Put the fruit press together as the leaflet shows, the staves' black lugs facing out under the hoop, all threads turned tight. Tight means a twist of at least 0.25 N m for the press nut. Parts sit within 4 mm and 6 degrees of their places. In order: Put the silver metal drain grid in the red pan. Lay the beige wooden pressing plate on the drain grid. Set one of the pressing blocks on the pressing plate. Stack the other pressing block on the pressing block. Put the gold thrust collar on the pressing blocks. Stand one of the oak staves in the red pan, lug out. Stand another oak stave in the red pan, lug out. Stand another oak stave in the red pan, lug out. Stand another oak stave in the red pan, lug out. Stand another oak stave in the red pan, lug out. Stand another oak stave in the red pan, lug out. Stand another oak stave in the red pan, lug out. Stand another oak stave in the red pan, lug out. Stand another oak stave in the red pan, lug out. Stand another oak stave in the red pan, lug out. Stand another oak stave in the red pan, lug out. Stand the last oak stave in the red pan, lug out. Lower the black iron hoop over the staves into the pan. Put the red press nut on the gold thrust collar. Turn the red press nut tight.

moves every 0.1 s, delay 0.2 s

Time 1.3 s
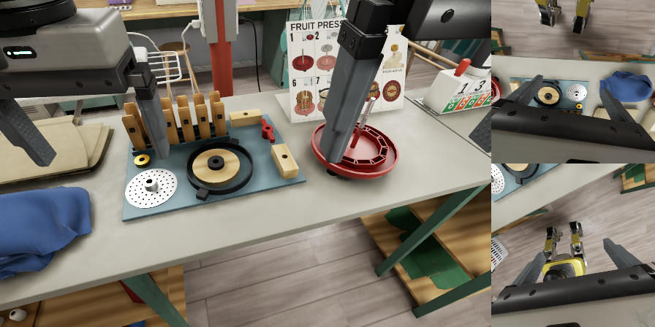C546 R531530285500600500600500508110e601489280 L463544298500600500400500492110e395508281 E495546

hold
R500497500 L500497500
R500490500e500491500 L500490500e500491500
R500482500e500482500 L500482500e500482500
R500477500e500477500 L500477500e500477500
R500476500e500477500 L500476500e500477500
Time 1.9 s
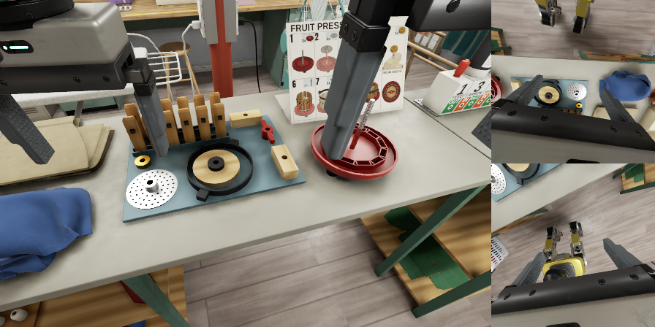C546 R531529285500600500600500508110e601489280 L463544298500600500400500492110e395507281 E495546

R500478500e500478500 L500478500e500478500
R500484500e501481500 L500484500e499481500
hold
R500499500 L500499500
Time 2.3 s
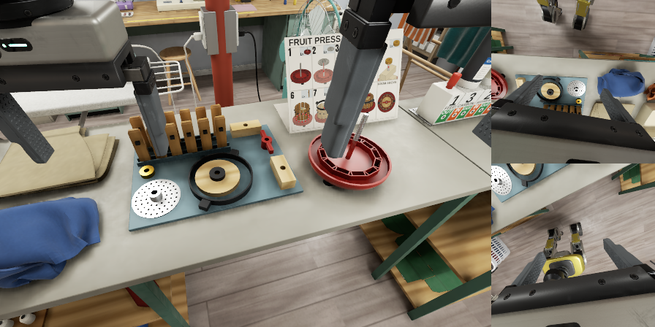C546 R531529285500600500600500508110e601489280 L463544298500600500400500492110e395507281 E495546

hold
hold
hold
hold
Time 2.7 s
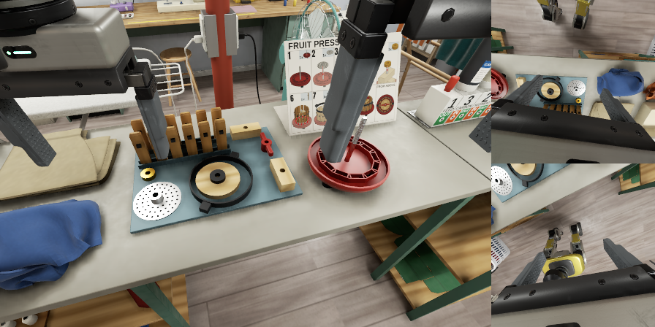C546 R531530285500600500600500508110e601489280 L463544298500600500400500492110e395507281 E495546

B500500495
B500500486
B500500475
R501500500 L501500500 B500500465
B500500455
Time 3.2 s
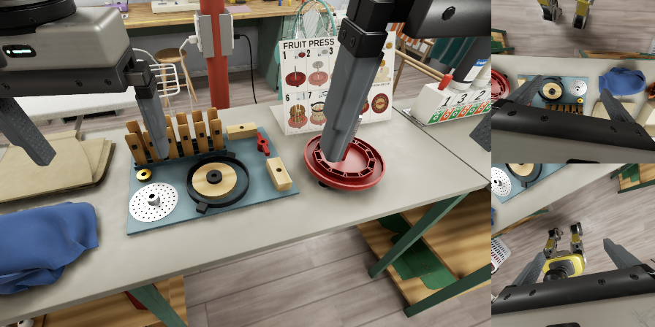C546 R531530285500600500600500508110e601489280 L463544298500600500400500492110e395507281 E495546

B500500447
B500500440
L501500500 B500500433
B500500427
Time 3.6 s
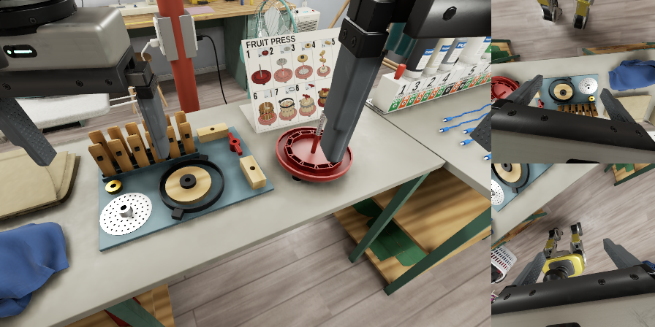C546 R531530285500600500600500508110e601489280 L463544298500600500400500492110e395507281 E495546

R501500499 B500500423
B500500421
B500500419
B500500419
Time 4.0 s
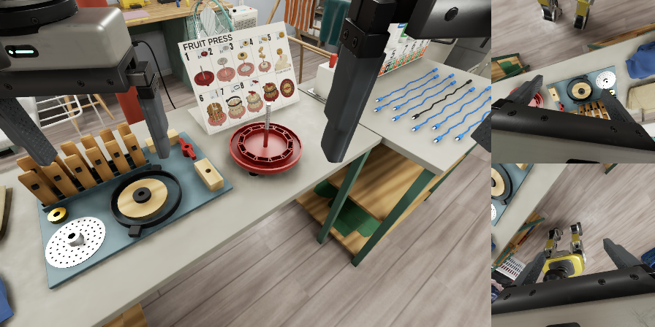C546 R531530284500600500600500508110e602489280 L463544298500600500400500492110e396507281 E495546

B500500420
B500500423
B500500427
B500500433
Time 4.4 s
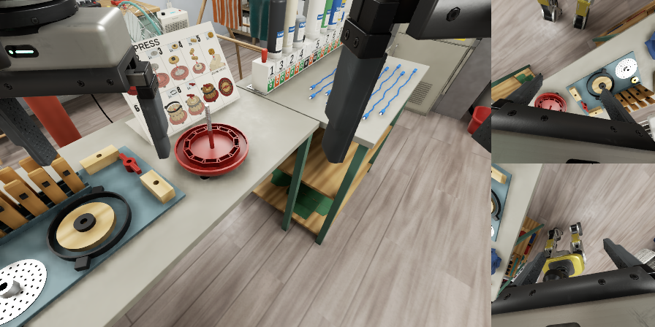C546 R531530284500600500600500508110e602489280 L463544298500600500400500492110e396507281 E495546

B500500439
B500500446
B500500455
R499500501 B500500464
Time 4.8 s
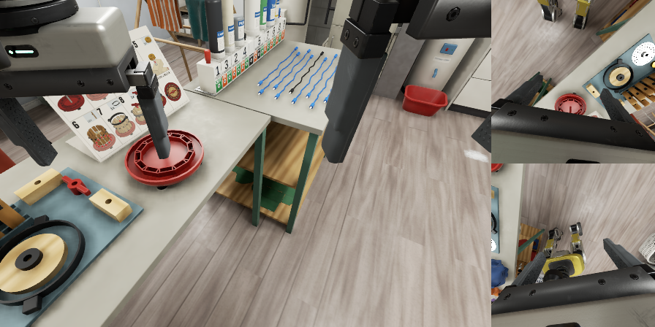C546 R531530284500600500600500508110e602489280 L463544298500600500400500492110e395507281 E495546

L499500500 B500500474
B500500484
L499500500 B501500494
B507500499
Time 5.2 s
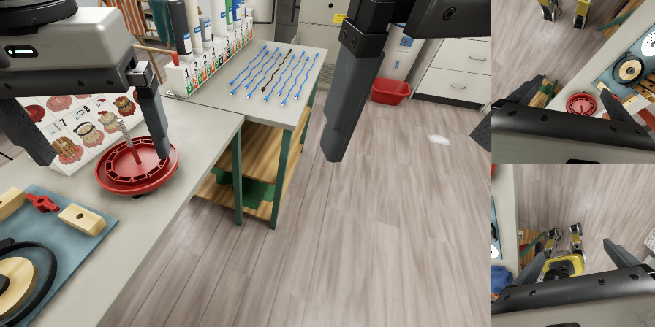C546 R531530285500600500600500508110e601489280 L463544298500600500400500492110e395507281 E495546

L499500500 B519500501
B532500501
B544500500
B553500500
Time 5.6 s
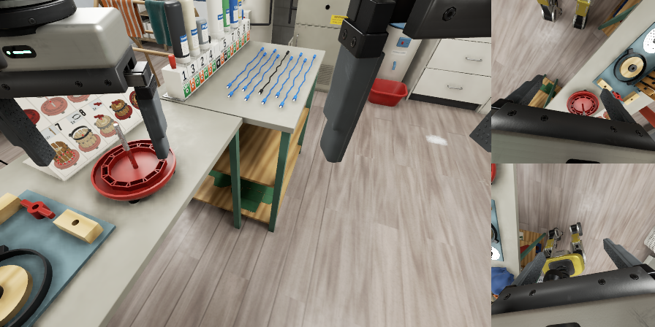C546 R531530285500600500600500508110e601489280 L463544298500600500400500492110e395507281 E495546

B559500500
B563500501
B564500501
B563500500
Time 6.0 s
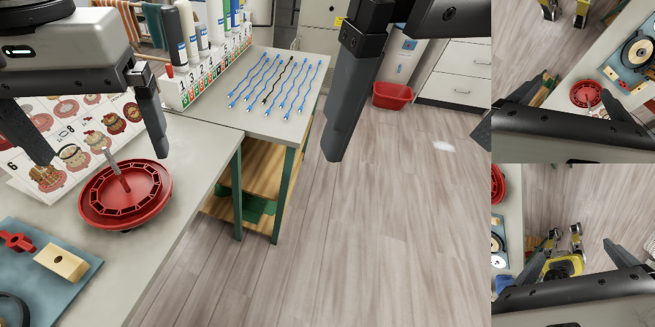C546 R531530285500600500600500508110e601489280 L463544298500600500400500492110e395507281 E495546

B559500500
B553500500
B544500500
B533500500
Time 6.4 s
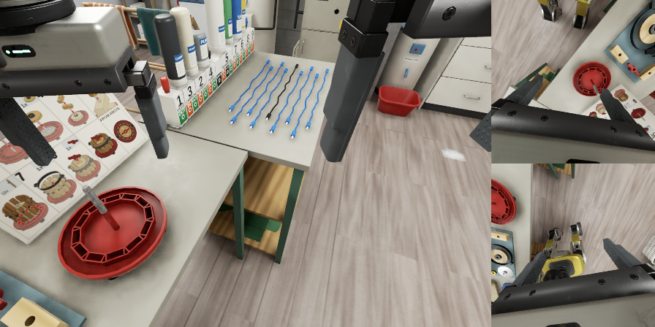C546 R531530285500600500600500508110e601489280 L463544298500600500400500492110e395507281 E495546

B520500501
B508500501
B501500507
B499500518
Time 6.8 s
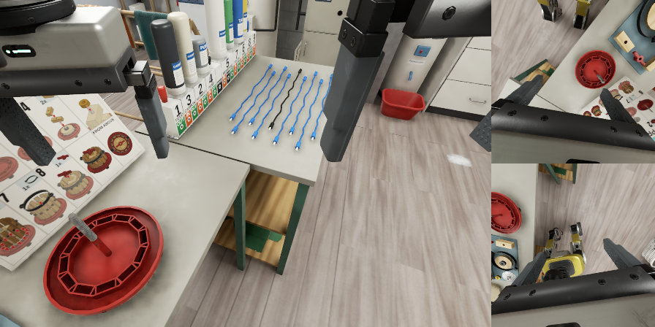C546 R531530285500600500600500508110e601489279 L463544298500600500400500492110e395507280 E495546

R499500500 B499500532
B500500545
L499500500 B501500556
B501500565
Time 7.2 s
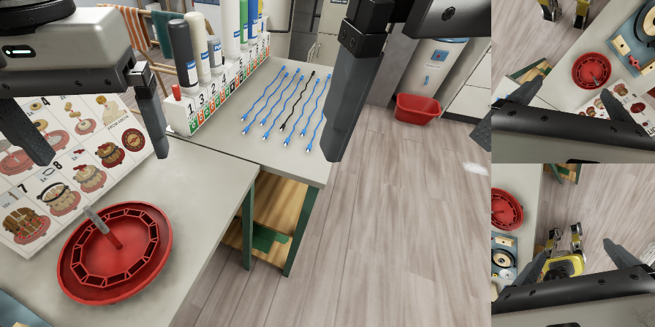C546 R531530285500600500600500508110e601489280 L463544298500600500400500492110e395507281 E495546

L499500500 B500500571
R499500500 B500500574
B500500576
B500500575
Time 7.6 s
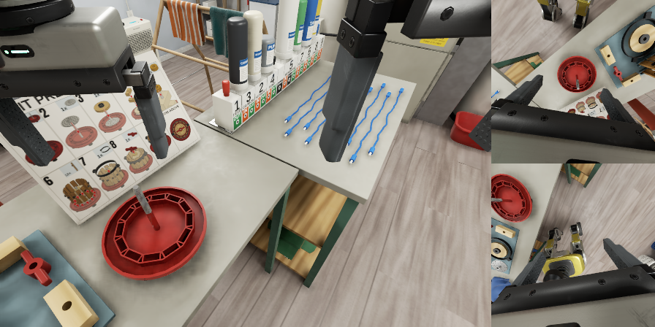C546 R530530285500600500600500508110e601489280 L463544298500600500400500492110e395507281 E495546

B500500571
B500500565
B500500557
B500500546
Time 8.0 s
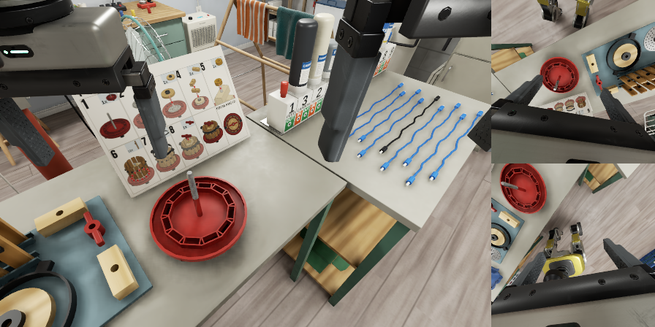C546 R530530285500600500600500508110e601489280 L463544298500600500400500492110e395508281 E495546

R501500500 L501500500 B500500534
B500500521
hold
R501500500 L501500500
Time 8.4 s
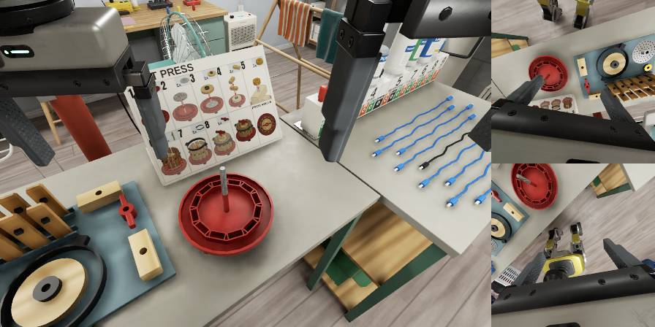C546 R531530285500600500600500508110e601489280 L463544298500600500400500492110e395507281 E495546

hold
hold
hold
E503501
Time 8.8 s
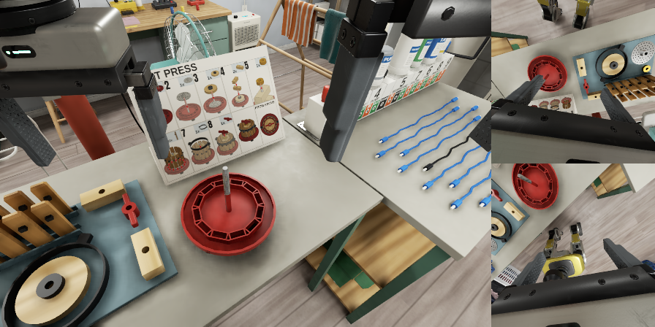C546 R531530285500600500600500508110e601489280 L463544298500600500400500492110e395507281 E495546

E521504
E552510
E583515
E601519
E598518
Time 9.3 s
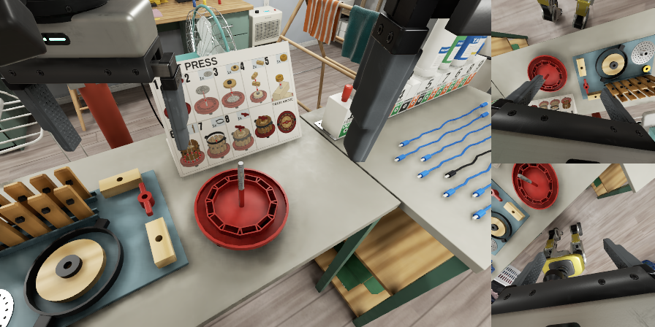C548 R539529279500600500600500491110e608488263 L475544304500600500400500509110e405507298 E505548

E573514
hold
hold
hold
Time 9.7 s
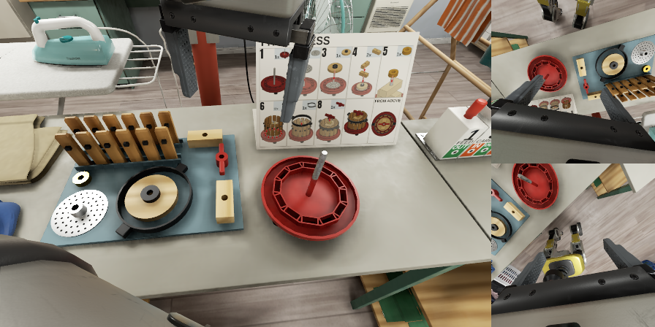C552 R553528264500600500591500458110e612487225 L501543309500600500409500542110e433506327 E525551

hold
hold
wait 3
L502500500500501499500
L505501501500503497500
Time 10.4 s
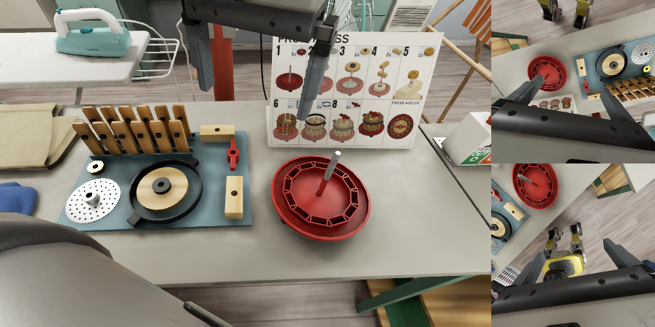C552 R554528263500600500590500456110e612487223 L502542309500600500410500544110e435506329 E526552

L508502502500505495500
L511502503500506493500
L515502503500508490500
L518502504501510488500e497516504
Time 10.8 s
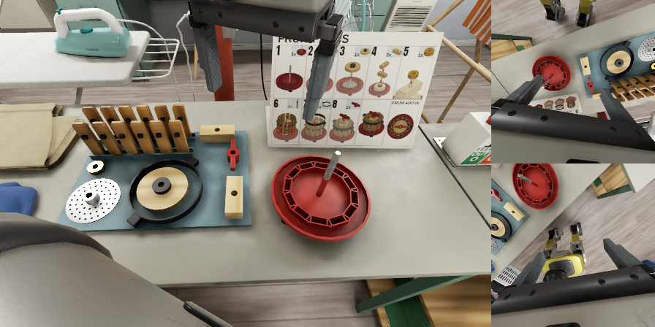C552 R554528263500600500590500456110e612487223 L506543310507600500413506550110e435507329 E526552

L520501505503512486500e498518504
L523500507504513484500e496517503
L525497508505514482500e495518502
L526495510507515480500e494520501
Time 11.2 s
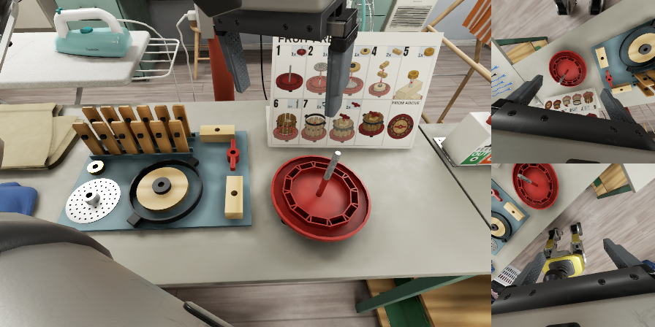C552 R554528263500600500590500456110e612487223 L514544312527596500426521564110e434514331 E526552

L527492512509516479500e494522501
L527488515512516477500e493524500
L526484518516515476500e492527500
L523480520520514475500e489528497
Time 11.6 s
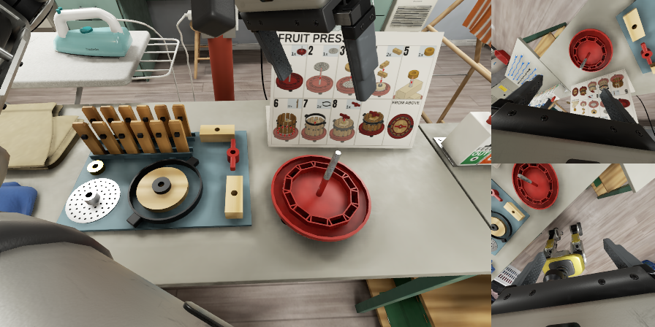C552 R554528263500600500590500456110e612487223 L526540317555583502451530582110e431523331 E526552

L519477522524514475500e488526495
L514473526528512476500e487528494
L509469528532509476500e486527492
L502467529536506478500e484528490
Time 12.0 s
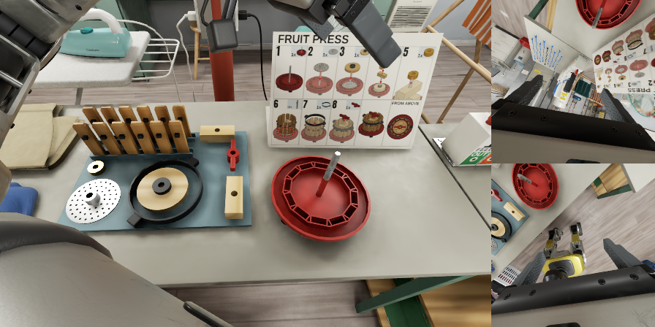C552 R554528263500600500590500456110e612487223 L534530326583555512478512597110e427535330 E526552

L494464529541504480500e484527488
L486464528545500482500e483526486
L480464526548497484500e481525484
L474465522551493488500e481523482
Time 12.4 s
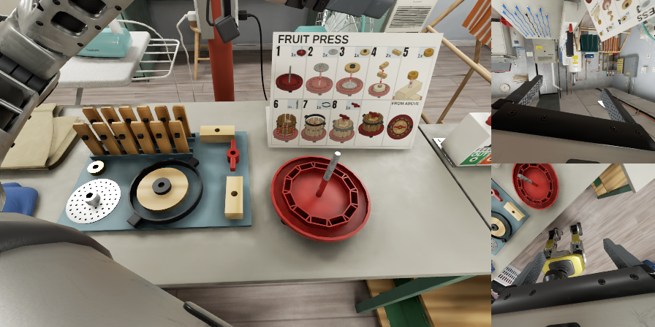C552 R554528263500600500590500456110e612487223 L532515339595515527481460590110e420546325 E526552

L469466515554489491500e482520481
L465469508556486494500e480518479
L463472502555485496500e478515477
L462475495552485498500e477510476
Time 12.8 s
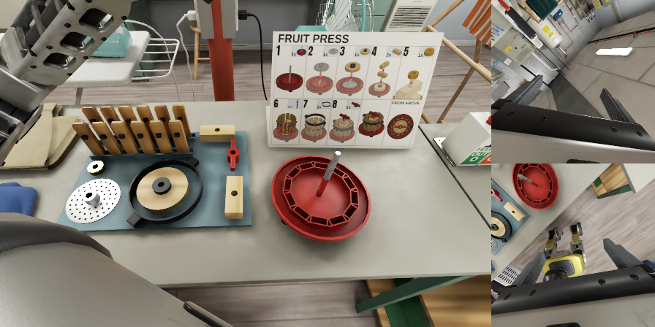C552 R554528263500600500590500456110e612487223 L519501346590475536463413532110e411554316 E526552

L464479487547486499500e476505476
L466482482543488500500
L468484480541491500500
L469488482539493500500e485502480
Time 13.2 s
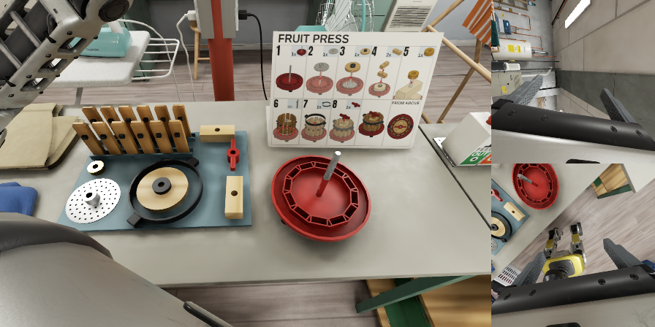C552 R554528263500600500590500456110e612487223 L504491341583450526462417460110e400556306 E526552

L469495487536493502500e489507481
L471504492533493506500e491508482
L473514495530493511500e492507482
L476524499527493515500e492505482
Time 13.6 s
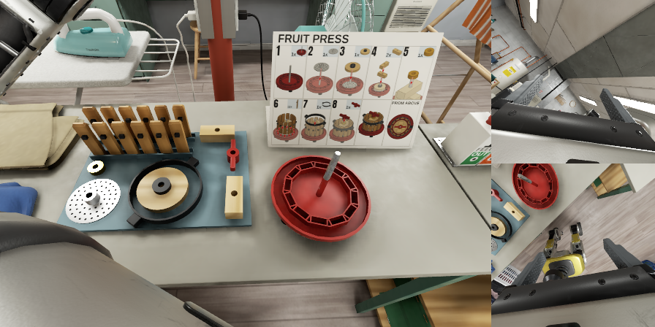C552 R554528263500600500590500456110e612487223 L491489335583445505472450418110e394557298 E526552

L477533504524493519500e492503483
L476540509520492523500e492501483
L474546513516492526500e491500483
L471549515512491528500e491498483
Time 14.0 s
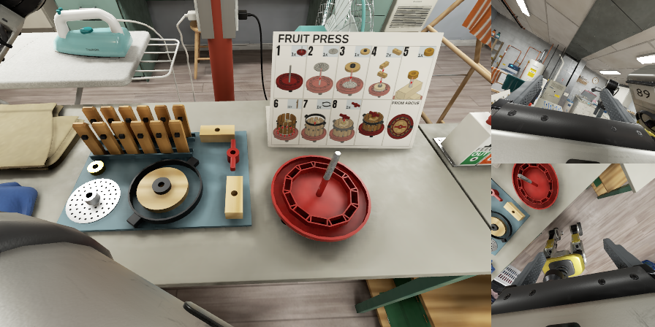C552 R554528263500600500590500456110e612487222 L480503336595469499492478403110e390559290 E526552

L466550516508490529500
L461549517505490529500
L456548516502490529500
L453545514499490528500
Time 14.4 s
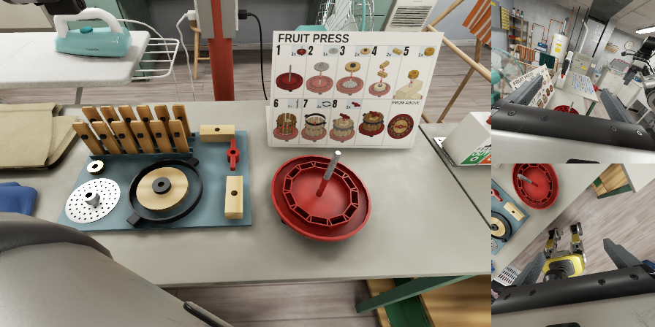C552 R554528263500600500590500456110e612487223 L466524343599510511512493401110e387558282 E526552

L450540511497489526500e493492487
L449535508496489525500e493491487
L450531505495490523500e494491489
L451526502493490520500e495493491
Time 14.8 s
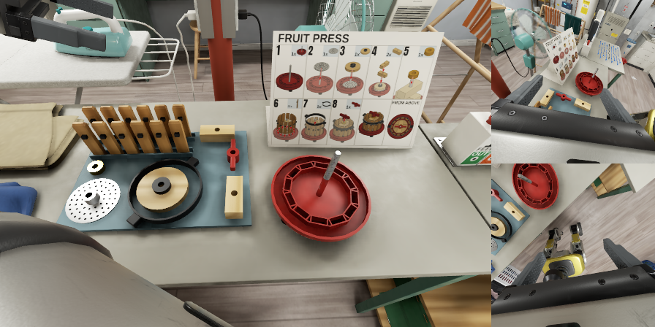C552 R554528263500600500590500456110e612487223 L444541348584547525529499404110e384556276 E526552

L454521499493490518500e496494492
L458517496493491516500e496494492
L463513495494492514500e497494493
L468510495495493512500e497494494
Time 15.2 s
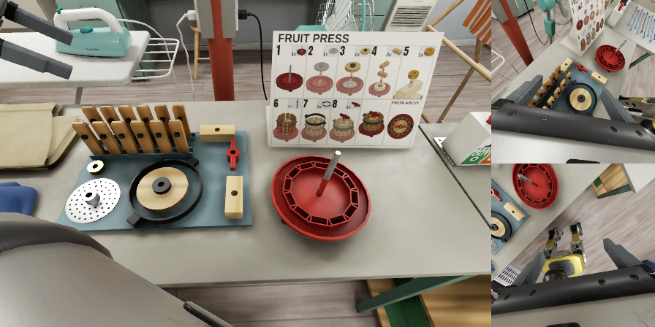C552 R554528263500600500590500456110e612487223 L424551348564570530543499410110e382553272 E526552

L474507495495494509500
L480505495496495507500
L486503496497497505500
L492502498498498503500
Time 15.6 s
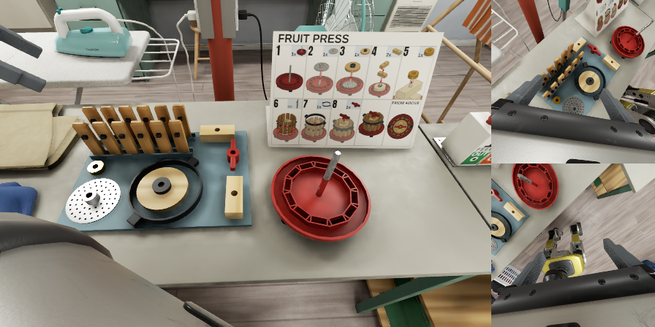C552 R554528263500600500590500456110e612487223 L412554346550581530552500414110e381551270 E526552

hold
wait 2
L500500500
R501501501 L501501499500500500460
R508504507 L507505494501496499460
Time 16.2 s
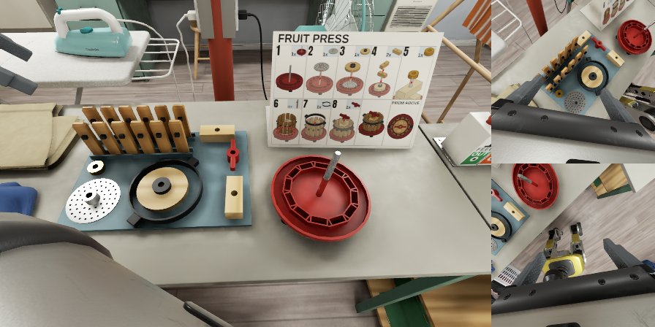C552 R554528263500600500590500456110e612487223 L410555345548583530553500415110e381551270 E526552

R518508515 L514510489502491498460
R528513524 L519516483502487497476
R534516530e509517503 L521520478503483497500
R536518533e508516503 L510521477503482496500
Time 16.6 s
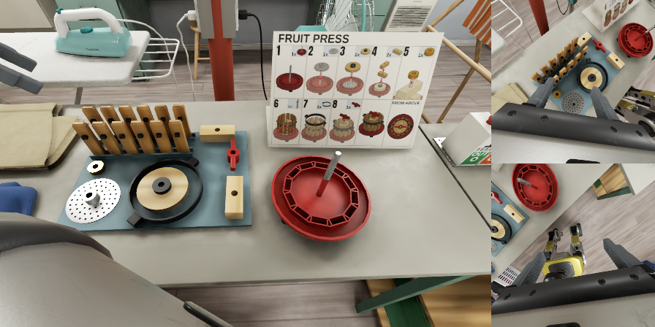C552 R559530267500600500590500456110e615491223 L414558342546581535560500420050e382557263 E526552

R537518533e507516505 L496521477503482496500
R537518534e505515507 L481527479503482497500
R538518534e504513508 L474533480503483498500
R538518534e502511510 L478542486503488498500
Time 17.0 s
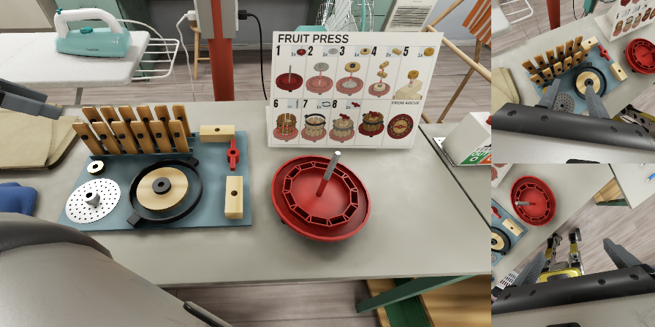C552 R574538281500600499590500456110e618498226 L416567332539577551579500439048e391569244 E526552

R537517534 L487550492502494499500
R537518534 L494554497
R537518534 L498555499
R537517534 L500555500
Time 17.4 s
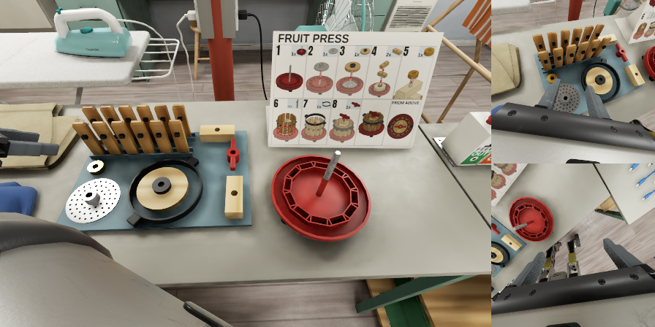C552 R590545295499600499590500456110e618503231 L408586327532574559588500452048e404578231 E526552

R537517535 L500553500
R537518534e492505524 L500544500
R536517533e490506526 L500533500
R530513528 L500518500500499500500
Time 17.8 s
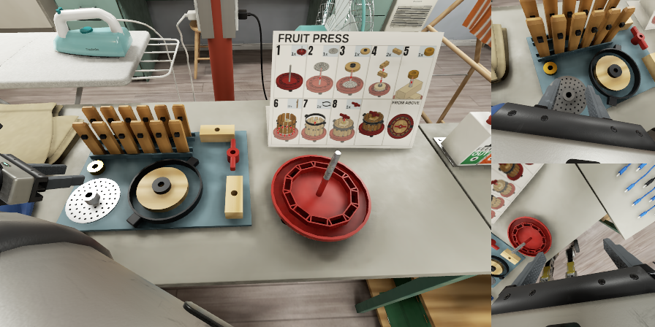C552 R607553309499600499590500456110e616507240 L408609327533574559588500452048e413583227 E526552

R522510521 L500507499
R512505512
hold
hold
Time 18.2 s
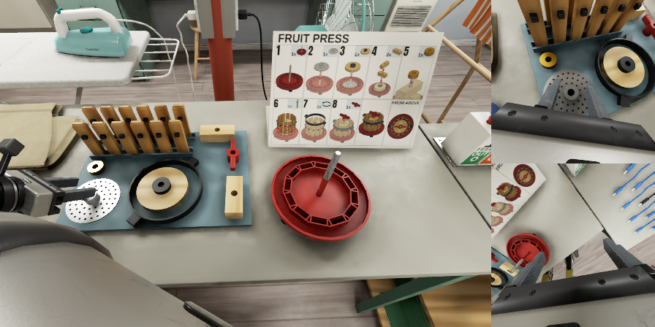C552 R618559319500600499590500456110e613510248 L408616327532574559588500452048e415585227 E526552

hold
hold
L500508501499500500500
L500517501
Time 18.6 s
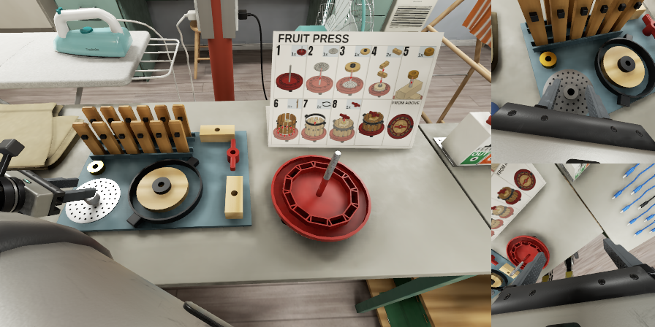C552 R619559320500600500590500456110e613510248 L408616327532574559588500452048e415584227 E526552

L500520500
L500519499
L500513500
L500506500
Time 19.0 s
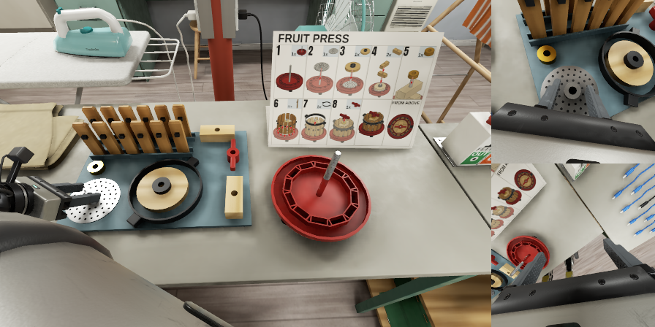C552 R619559320500600500590500456110e613510248 L408624327532575558588499452048e416586228 E526552

L500502500
hold
L500500500500500500460
L500500500500500500460
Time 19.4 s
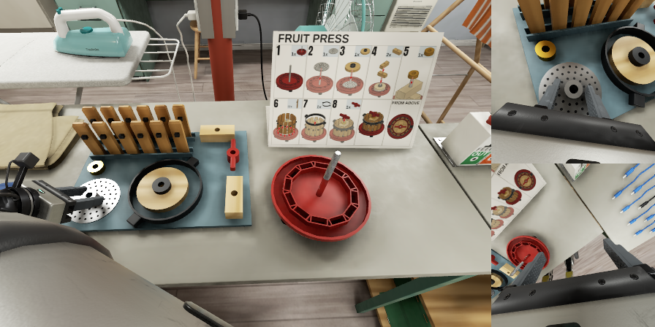C552 R619559320500600500590500456110e613510248 L408625327532575558588500452048e417586228 E526552

L500500500500500500460
L500500500500500500490
L501498500500500500490
L505488501500501500490
L512476503500503500500
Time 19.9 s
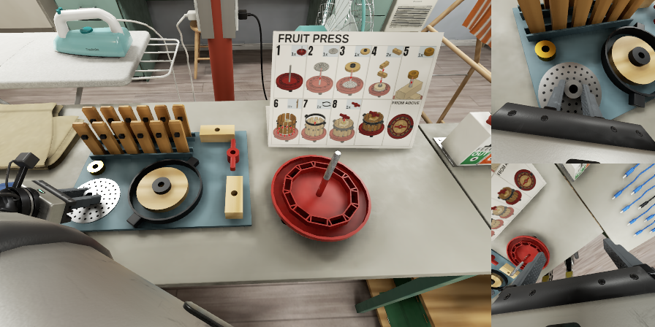C552 R619559320500600500590500456110e613510248 L408625327532575558588500452031e417586228 E526552

L529473506500508501500
L545476508500512500500
L553479510501514499500e496505515
L554479509501515500500e496507519
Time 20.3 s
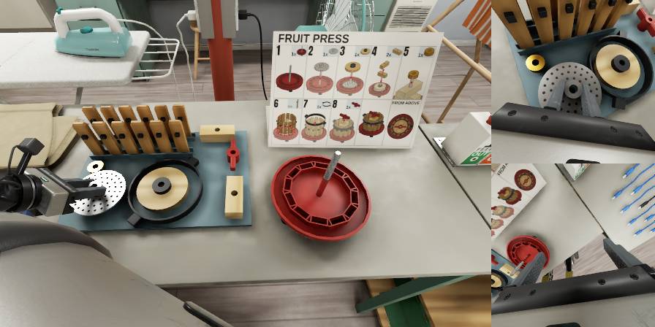C552 R619559320500600500590500456110e613510248 L420616329537575554582500443031e414585229 E526552

L554479508500515500500
R500500500 L554480506500515500500
L554480505501514499500
L554479503501514499500
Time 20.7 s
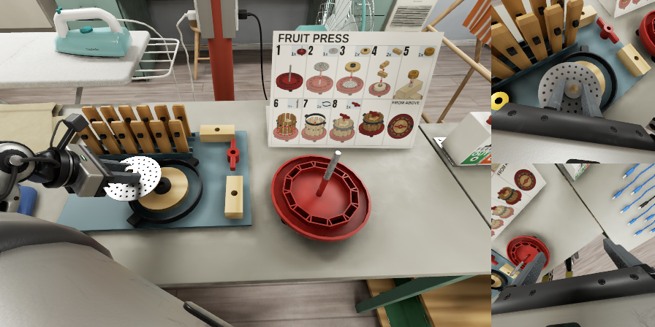C552 R619558320500600500590500456110e613510248 L443607333548575545568500427031e411588239 E526552

L554479501500515499500
L554480500500515500500e501506542
L554480498500515500500e506506545
L554479496500515499500e509504547
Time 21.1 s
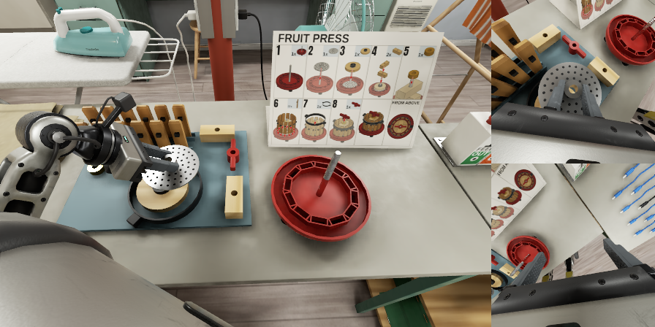C552 R619559320500600500590500456110e613510248 L467599333557575534551500414031e410590255 E526552

L553479495500514499500e513503548
L553479494500514499500e519502549
L553479492500515499500e526501548
L553480491500515499500e532500546
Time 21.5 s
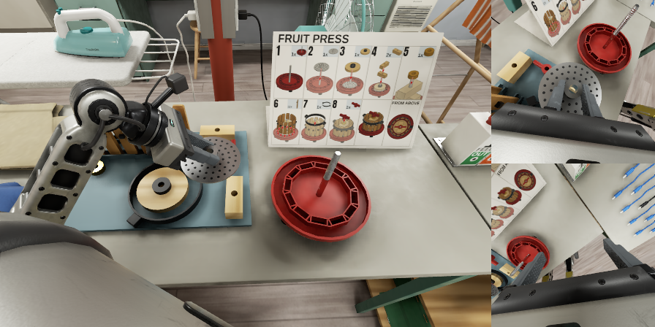C552 R619559320500600500590500456110e613510248 L490591331563575521531500405031e415591276 E526552

L553479490500514499500e538499543
L551480489500514499500e542497538
L542483490500512499500
L531487493500508499500
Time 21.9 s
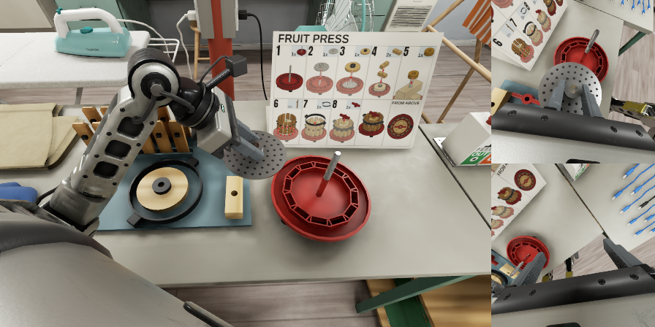C552 R618559320500600500590500456110e613510248 L512583326566575507510500401031e431591295 E526552

L517493496500504499500
hold
hold
L500498500
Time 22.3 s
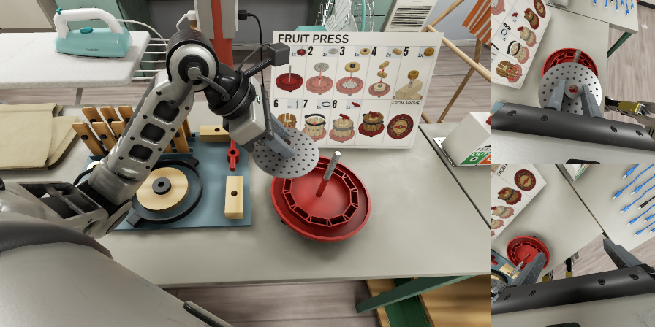C552 R618559320500600500590500456110e613510248 L520580324566575502502500400031e438589300 E526552

hold
hold
hold
L512499500
L527500501
